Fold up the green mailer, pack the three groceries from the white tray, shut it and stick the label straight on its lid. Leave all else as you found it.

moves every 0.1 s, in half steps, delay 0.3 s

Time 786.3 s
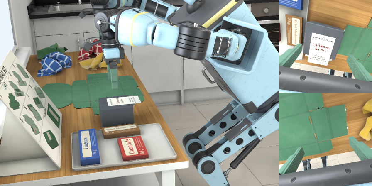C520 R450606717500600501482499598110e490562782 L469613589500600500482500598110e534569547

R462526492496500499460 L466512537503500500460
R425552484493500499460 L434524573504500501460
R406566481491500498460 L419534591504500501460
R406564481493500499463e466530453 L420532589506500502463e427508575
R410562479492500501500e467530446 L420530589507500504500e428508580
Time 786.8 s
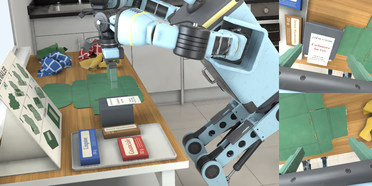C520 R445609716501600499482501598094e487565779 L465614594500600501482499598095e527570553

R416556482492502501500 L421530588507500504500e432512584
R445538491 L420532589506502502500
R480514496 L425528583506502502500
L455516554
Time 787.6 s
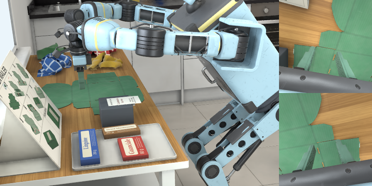C520 R421626711502600492483508598050e479573766 L436626627499600508483492598050e503575583

hold
R499538502 L500538500
R496578505 L497576500
R495596503498500499500 L497594500e493542499
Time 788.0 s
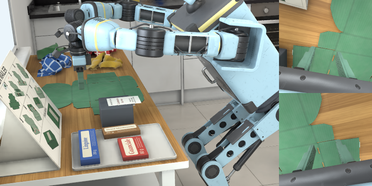C520 R421626711501600492483508598050e479573766 L436626627498600508483491598050e504575583

R495586503 L497584500e498532499
R497562503 L500560500e497528500
R500538500 L499536502e499520502
R503518487 L498518512
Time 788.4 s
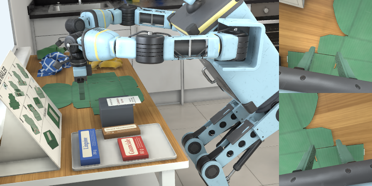C520 R420642712502600491483509598050e478582766 L435641627499600508483492598050e503583582

R505516478 L495512522
R506516477 L496512523
hold
L498510512506500500500
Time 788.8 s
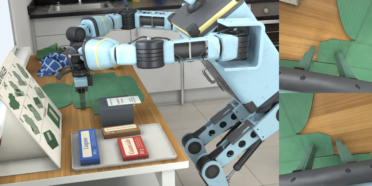C520 R420647712501600493483507598052e478583765 L435647628498600507483493598052e502585584

hold
hold
R504506483 L498504512
R506500484 L498498514
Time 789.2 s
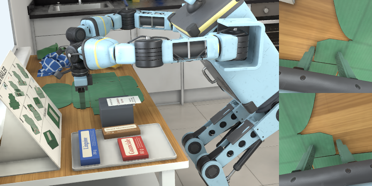C520 R420647711501600494483506598052e478583764 L435647629499600506483494598052e502585585

R508496494 L506496515
R517492501 L515492520
R522490508 L521490525
R521490510 L521490528
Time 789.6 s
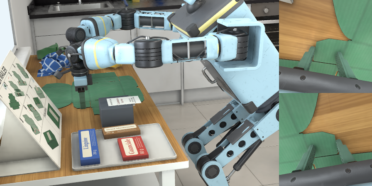C520 R421647710501600494483507598051e478583765 L435647629499600507483493598052e502585585

R517494511e511492525 L518494528
R514494509497498500500e507488516 L515494526503498500500
R510490501e504492508 L508490522
R505482491 L501482517
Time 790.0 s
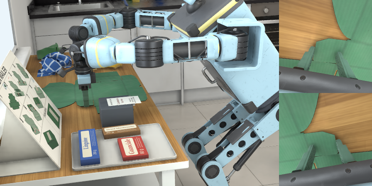C520 R425645714501600492483508598051e480582771 L439646633499600507483493598052e502584583

R505472481 L498472522
R505462475 L498462524504502501500
R502478491491498498500 L501478508510502503500
R498506514485498496500 L506504487516500503500e517502462
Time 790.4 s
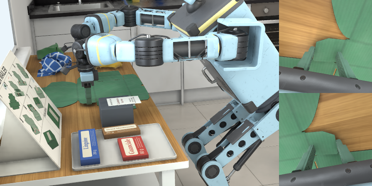C520 R425643715501600493483507598052e481580772 L440643635499600507482493598052e502583584

R495532527484500497500 L505532475514500502500e516518459
R495540522487502500500 L502540478512500502500
R500532500493500499500 L500532500
R501508480 L496508517
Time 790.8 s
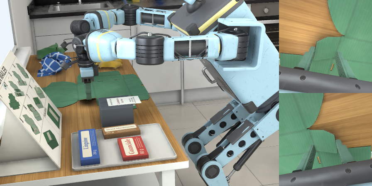C520 R425642716502599486482515597050e482581775 L441642634497599514482486597050e504583579

R504486477496500499500 L496486523504500501500
R504474483491500498500 L497474516507500501500
R506462477488500498500e502484501 L496462523512500502500
R507458470487500497500 L497458531513500503500
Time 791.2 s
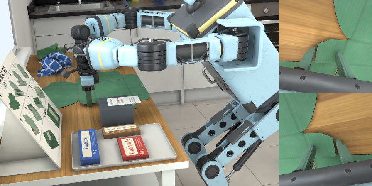C520 R425646715503598483482518597051e482584775 L441646635497598517482483597051e504586579

R509460458 L495460543512502502500
R509462452496500499500 L491462548
R509466445 L491468555e485478542
R510474441 L488474561
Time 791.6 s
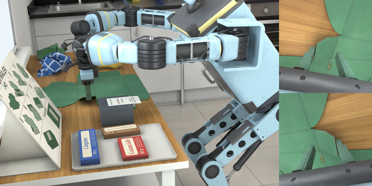C520 R426638711504597476483525595050e482581775 L440638639496597524482476595051e504583580

R512488439497500500500 L488488561502500501500
R512508442496498499500 L489508556504500501500
R507524451491500498500 L491524548509500502500
R505534463487500497500 L492532538513500503500
